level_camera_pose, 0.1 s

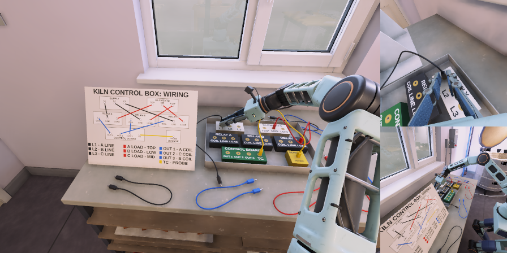R 160 524 673, -69 67 29, 38 -1 92, 17. Base. Camera 588, 0 63 77, 100 0 0
R540631418431567529538499592017 B500500500

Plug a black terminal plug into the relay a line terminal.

R541630418431567529538499592026
